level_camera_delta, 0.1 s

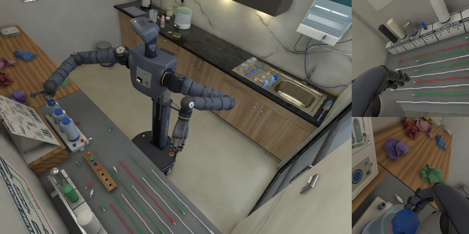R -756 1014 977, 0 100 0, -74 0 67, 43, tips 17 17 125, 25 75 126, 5 75 125, -10 42 56, -22 42 51. L 89 868 612, 0 100 0, 25 0 97, 96, tips 15 12 123, 21 -106 124, 4 -106 125, -13 -107 122, -28 -104 102. Base. Camera 2079, 8 74 67, 99 -11 0

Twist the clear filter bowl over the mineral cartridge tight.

R500500500500479500507t499496500i500504500m500505500r500499501l500500500 L500500500 B500500500
